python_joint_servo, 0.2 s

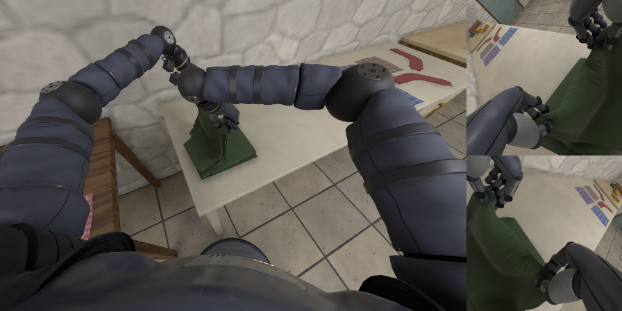R joints 97 -6 -96 82 71 -100 119, 507 107 999, -9 6 -99, 84 -53 -11, 0, tips 21 44 122, 16 61 126, 4 56 124, -13 52 122, -27 53 109. L joints 87 34 -80 56 108 -76 -55, 659 217 999, -3 10 -99, -27 96 10, 0, tips 17 -45 121, 24 -62 126, 4 -55 124, -13 -52 122, -27 -54 109. Torso joints 693. Base. Head 8 55. Camera 122 10 1394, 57 8 -82, 14 -99 0
right.servo_j([1.696, -0.109, -1.676, 1.430, 1.239, -1.738, 2.071])
right.gripper.move(0.000)
right.move_thumb(0.021, 0.044, 0.122)
right.move_index(0.016, 0.061, 0.126)
right.move_middle(0.004, 0.056, 0.124)
right.move_ring(-0.013, 0.052, 0.122)
right.move_little(-0.027, 0.053, 0.109)
left.servo_j([1.510, 0.594, -1.396, 0.971, 1.887, -1.335, -0.965])
left.gripper.move(0.000)
left.move_thumb(0.017, -0.045, 0.121)
left.move_index(0.024, -0.062, 0.126)
left.move_middle(0.004, -0.055, 0.124)
left.move_ring(-0.013, -0.052, 0.122)
left.move_little(-0.027, -0.054, 0.109)
torso.move(0.693)
base.move(0.000, 0.000, 0.000)
head.move(0.140, 0.959)

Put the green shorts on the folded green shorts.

right.servo_j([1.679, -0.066, -1.706, 1.471, 1.203, -1.722, 2.078])
right.move_thumb(0.020, 0.069, 0.108)
right.move_index(0.020, 0.039, 0.117)
right.move_middle(0.005, 0.049, 0.121)
right.move_ring(-0.012, 0.052, 0.121)
left.servo_j([1.481, 0.553, -1.386, 0.936, 1.884, -1.295, -0.958])
left.move_thumb(0.019, -0.070, 0.108)
left.move_index(0.019, -0.040, 0.118)
left.move_middle(0.005, -0.049, 0.120)
head.move(0.138, 0.959)
